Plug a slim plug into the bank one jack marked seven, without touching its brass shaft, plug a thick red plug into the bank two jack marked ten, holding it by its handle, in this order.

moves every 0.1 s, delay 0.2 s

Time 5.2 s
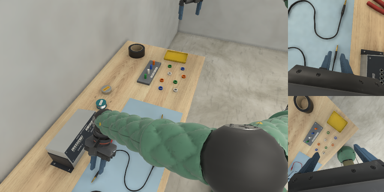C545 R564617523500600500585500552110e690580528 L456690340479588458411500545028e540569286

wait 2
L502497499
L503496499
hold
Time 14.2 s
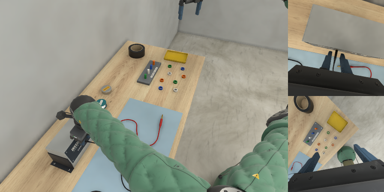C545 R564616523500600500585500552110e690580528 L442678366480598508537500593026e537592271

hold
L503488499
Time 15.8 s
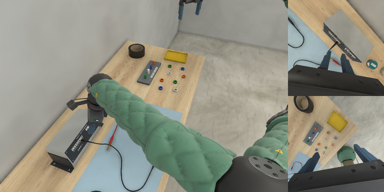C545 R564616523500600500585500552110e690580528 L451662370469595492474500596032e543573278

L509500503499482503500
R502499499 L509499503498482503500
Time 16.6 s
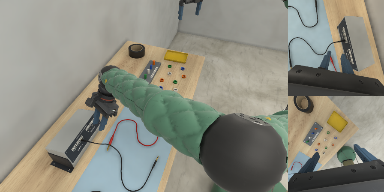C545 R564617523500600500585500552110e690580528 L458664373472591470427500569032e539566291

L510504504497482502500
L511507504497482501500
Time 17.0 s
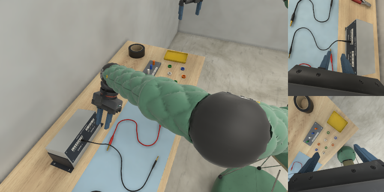C545 R564617523500600500585500552110e690580528 L461666375479589459412500547032e535564300

L510525503498484501500
L507533503499490501500
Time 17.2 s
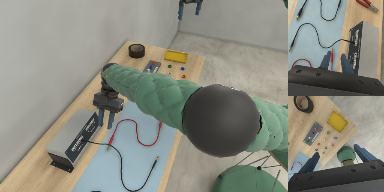C545 R564617523500600500585500552110e690580528 L464670376485587453405500531032e532564304

L503534500e480519516
L502529499
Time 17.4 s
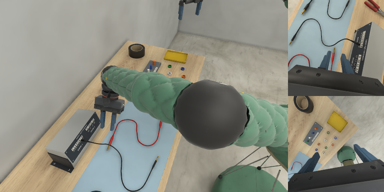C545 R564617523500600500585500552110e690580528 L465675376488587452403500524032e529567307

L502521499500500500500
L502514500
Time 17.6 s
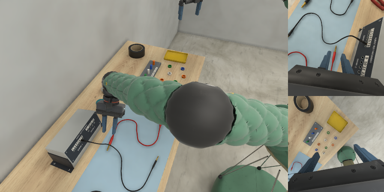C545 R563617523500600500585500552110e690580528 L465684376489587451403500522032e527570309

L502509500
L502504500
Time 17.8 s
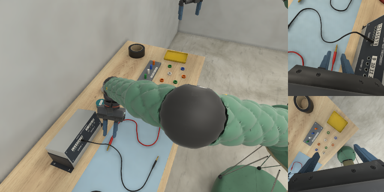C545 R564617523500600500585500552110e690580528 L465688376489586451402500522032e525571310

hold
hold
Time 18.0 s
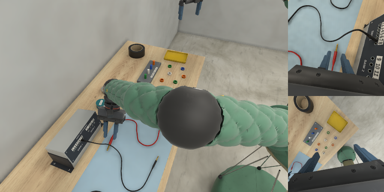C545 R564617523500600500585500552110e690580528 L465690377489587451402500522032e524572310

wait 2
L501505499
L501511499
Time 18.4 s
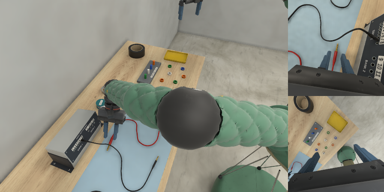C545 R564617523500600500585500552110e690580528 L465690377489587451402500522032e524572310

L500512499
L500509500
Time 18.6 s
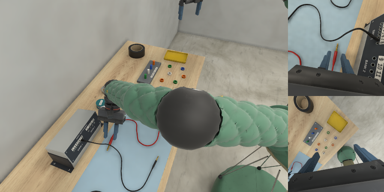C545 R564617523500600500585500552110e690580528 L465692376489587451402500522032e523574310

L501507500
L502505500
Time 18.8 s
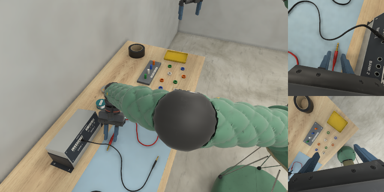C545 R564617523500600500585500552110e690580528 L465694376489587451402500522032e522575310

L502502500
hold
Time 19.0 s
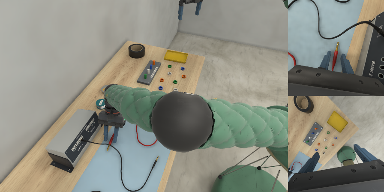C545 R564617523500600500585500552110e690580528 L465696376489587451402500522032e522576311

hold
L501498499500500500468
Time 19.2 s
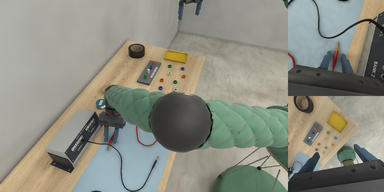C545 R564617523500600500585500552110e690580528 L465697377489587451402500522032e521576311

hold
hold
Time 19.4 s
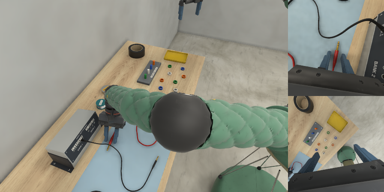C545 R564617523500600500585500552110e690580528 L465697376489587451402500522028e521577311

hold
hold
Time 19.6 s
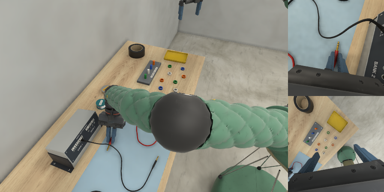C545 R564617523500600500585500552110e690580528 L465697376489587451402500522010e521577311

hold
hold
hold
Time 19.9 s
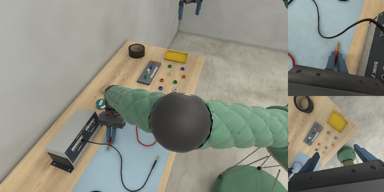C545 R564617523500600500585500552110e690580528 L465697376489587451402500522010e521577311

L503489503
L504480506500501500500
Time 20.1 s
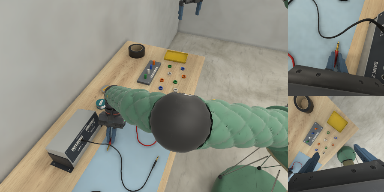C545 R564617523500600500585500552110e690580528 L465697376489587451402500522010e521577311

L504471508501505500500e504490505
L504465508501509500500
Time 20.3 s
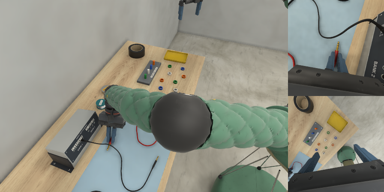C545 R564617523500600500585500552110e690580528 L465693378489587451403500523010e522575311

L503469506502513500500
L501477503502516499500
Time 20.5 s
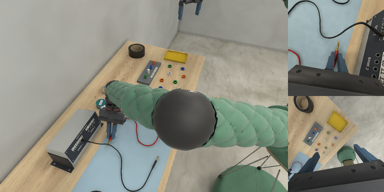C545 R564617523500600500585500552110e690580528 L466688379487587452404500527011e525571310

L500484501502518499500
L499488500502518499500
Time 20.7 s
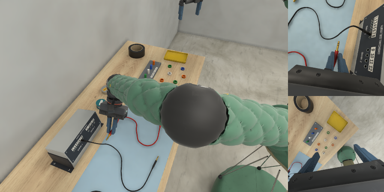C545 R564617523500600500585500552110e690580528 L466682380482588456407500537010e528569306

L499490499503518498500
L499491499503519498500
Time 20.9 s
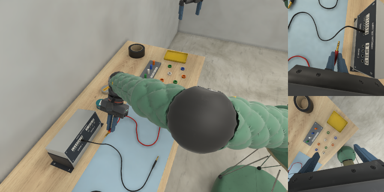C545 R564617523500600500585500552110e690580528 L466679381476589461415500552010e530568303

L500492498502518499500
L500493498502518499500
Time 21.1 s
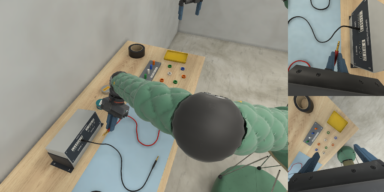C545 R563617523500600500585500552110e690580528 L465678381474590465421500561010e532569298

L500493498502518498500e503505489
L500494497502519498500e504506488
